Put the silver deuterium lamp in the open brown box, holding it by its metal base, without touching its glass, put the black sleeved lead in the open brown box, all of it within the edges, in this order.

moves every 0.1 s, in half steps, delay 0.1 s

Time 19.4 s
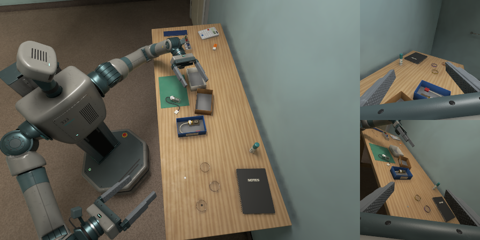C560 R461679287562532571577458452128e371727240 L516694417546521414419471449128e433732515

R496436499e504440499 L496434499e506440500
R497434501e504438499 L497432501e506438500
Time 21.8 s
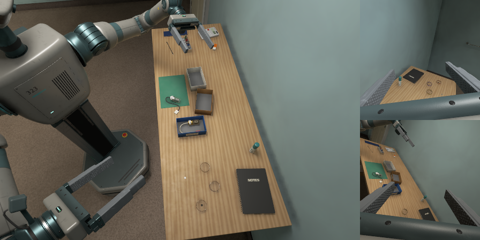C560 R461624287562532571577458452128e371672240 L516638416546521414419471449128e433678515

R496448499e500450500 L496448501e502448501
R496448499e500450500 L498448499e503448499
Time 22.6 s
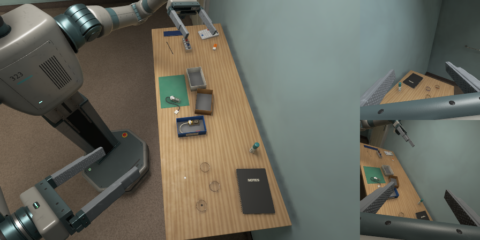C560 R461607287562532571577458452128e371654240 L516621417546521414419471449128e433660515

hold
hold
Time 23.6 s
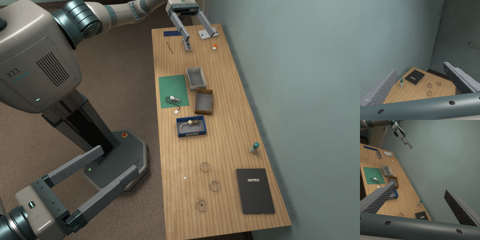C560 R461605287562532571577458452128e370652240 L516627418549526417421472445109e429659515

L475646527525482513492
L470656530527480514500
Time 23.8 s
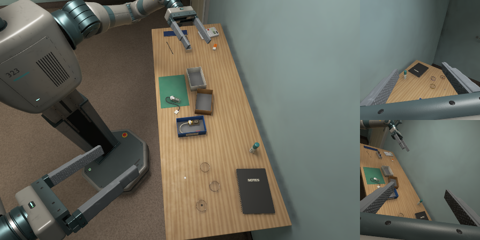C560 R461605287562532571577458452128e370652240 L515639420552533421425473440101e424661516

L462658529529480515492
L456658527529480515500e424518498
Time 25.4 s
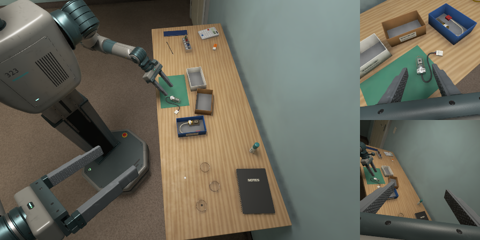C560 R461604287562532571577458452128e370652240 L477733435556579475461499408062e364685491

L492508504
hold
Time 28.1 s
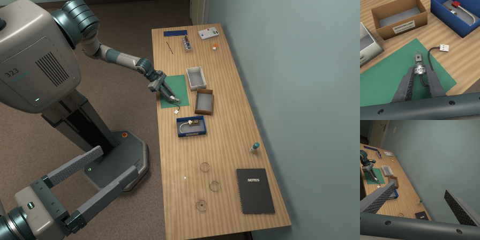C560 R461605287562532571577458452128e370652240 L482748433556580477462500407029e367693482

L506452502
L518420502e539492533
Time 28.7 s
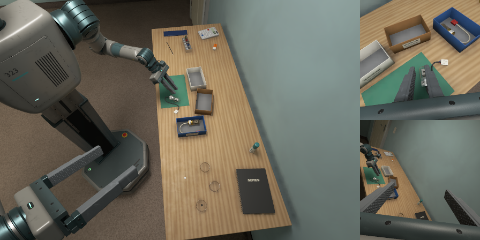C560 R461605287562532571577458452128e370652240 L488729433556580477462500408024e376692489

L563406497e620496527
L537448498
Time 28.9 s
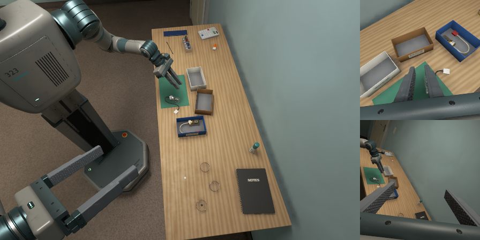C560 R461604287562532571577458452128e370652240 L495718433556580477462500408024e387691493

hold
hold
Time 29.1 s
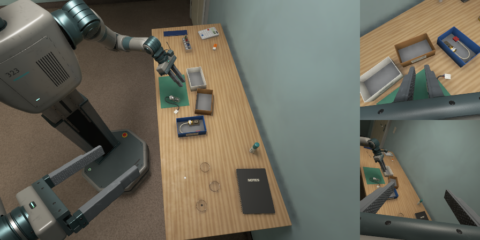C560 R462605287562532571577458452128e370652240 L498714433556580477462500407024e395691494

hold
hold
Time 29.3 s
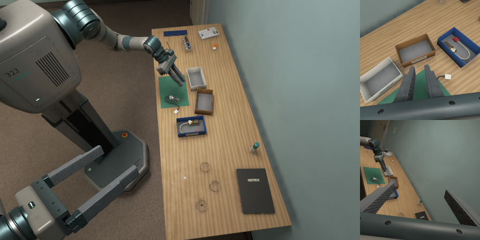C560 R461604287562532571577458452128e370652240 L498714433556580477462500407024e396691495

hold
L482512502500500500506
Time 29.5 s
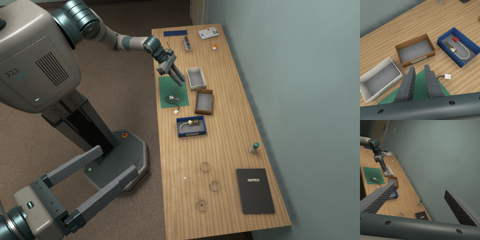C560 R461604287562532571577458452128e370652240 L498714433556580477462500407024e396691495

L463526503500498500519
L434552506
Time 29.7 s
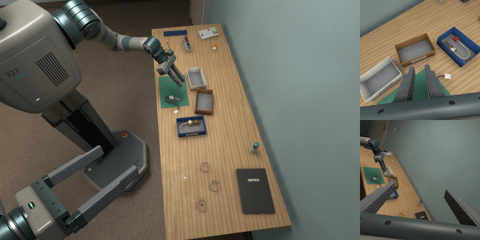C560 R461605287562532571577458452128e370652240 L497715433556580477462500407041e395691495

L416574508500498500509
L410586508500498500500
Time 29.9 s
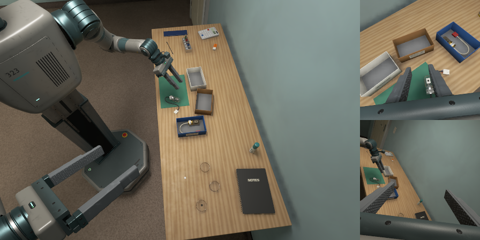C560 R461605287562532571577458452128e370652240 L492720434556580478463500407052e388691493

L416588508500498500504
L436574506500498500500
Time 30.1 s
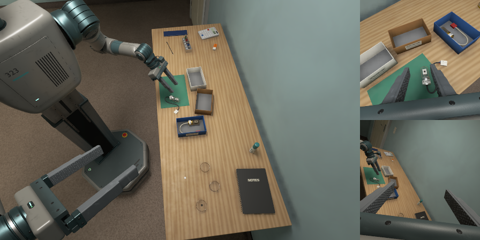C560 R461604287562532571577458452128e370652240 L484727434556580478463500407056e376691490

L456554503
L476530502e468494488
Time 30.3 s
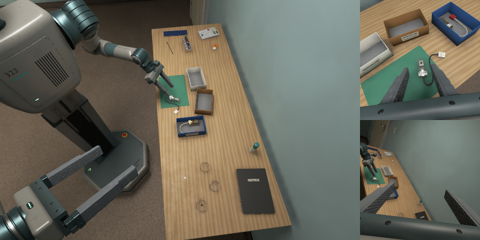C560 R461604287562532571577458452128e370652240 L479734435556580478464500407056e367690487

L489514502e488496498
Le497498501
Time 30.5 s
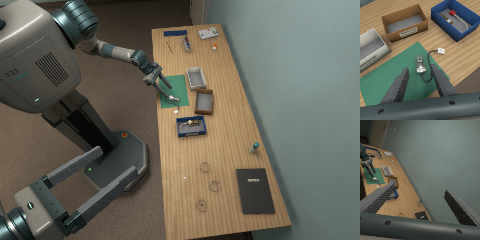C560 R461605287562532571577458452128e370652240 L477736435556580478464500407056e363689486

hold
hold
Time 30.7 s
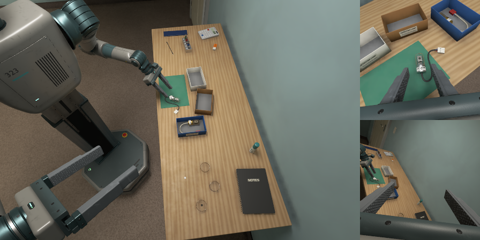C560 R461605287562532571577458452128e370652240 L477737435556580478464500407056e362689486

hold
L505516498500498500494
L511534493500498500489
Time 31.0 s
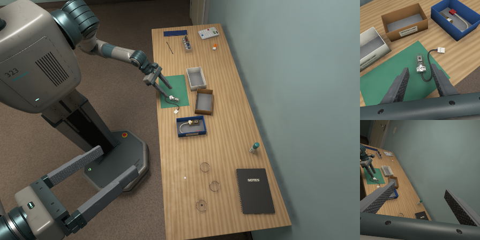C560 R461604287562532571577458452128e370652240 L477737435556580478464500407056e362689486

L514548490
L514550492500498500496
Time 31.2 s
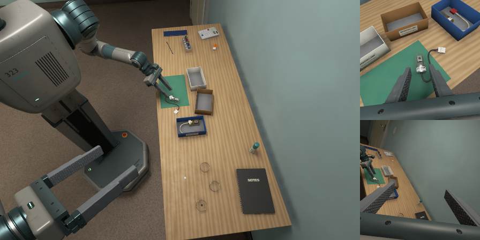C560 R461604287562532571577458452128e370652240 L478739435556580479465500406045e363690484

L511546493
L510540497
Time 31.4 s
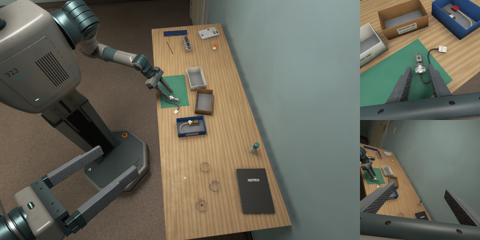C560 R461605287562532571577458452128e370652240 L479744434556580479465500406041e363692482

L504526499
Le504502501
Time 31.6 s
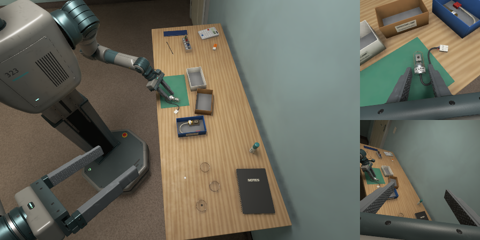C560 R461605287562532571577458452128e370652240 L480747433556580479465500406041e364694480

hold
L497500501500500500483
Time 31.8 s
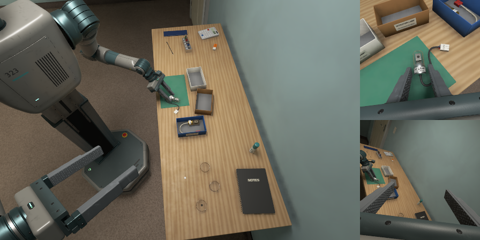C560 R461605287562532571577458452128e370652240 L480749433556580479465500406041e364694480

hold
hold
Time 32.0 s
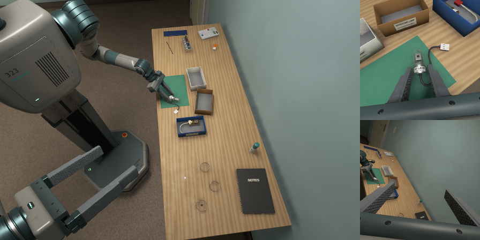C560 R461605287562532571577458452128e370652240 L480749433556580479465500406029e364694480

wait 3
L502478501
L506456502
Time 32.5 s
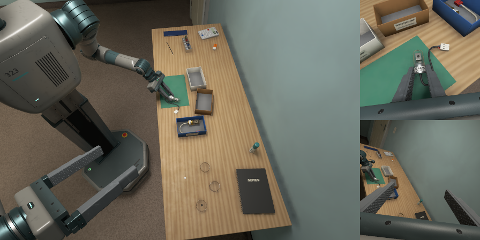C560 R461605287562532571577458452128e370652240 L480749433556580479465500406029e364694480

L518422502
L533396503499502497500
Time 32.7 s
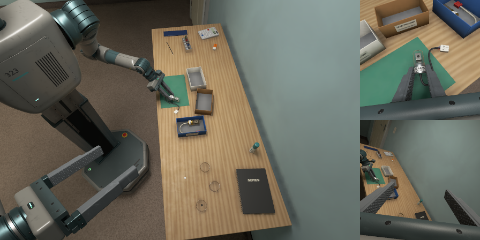C560 R461605287562532571577458452128e370652240 L481746433556580479465500406029e365693481

L549376505e588496549
L562366505e619496554
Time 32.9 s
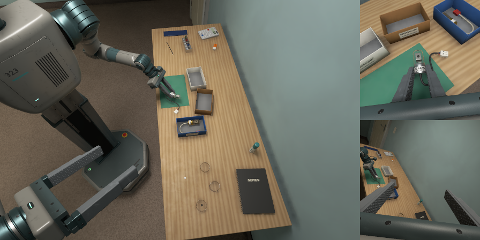C560 R461604287562532571577458452128e370652240 L483738433556580479465500406029e369693483

L578366501500500500500e651498548
L591378495500496500500e670502530
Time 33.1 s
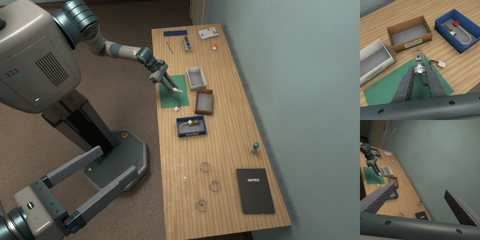C560 R461605287562532571577458452128e370652240 L488727434557579479465500406029e377693488

L599404491500474500500
L600432489500452500500
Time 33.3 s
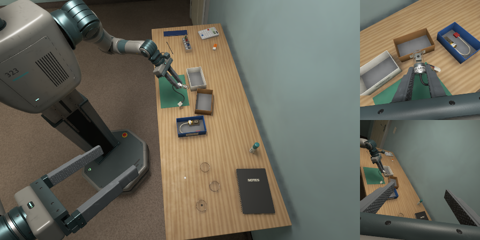C560 R461604287562532571577458452128e370652240 L496716434557580479465500406029e391693492

L587458489500444500500
L572474488500448500500e624526439
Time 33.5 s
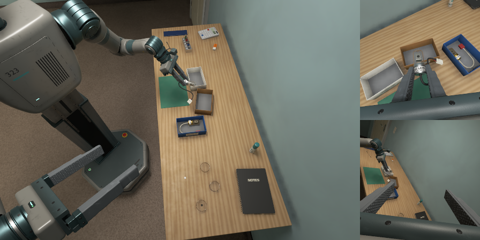C560 R461605287562532571577458452128e370652240 L505710433558580485476499403029e405696488

L562486487500456500500e621478495
L558490487501460498500e639424551
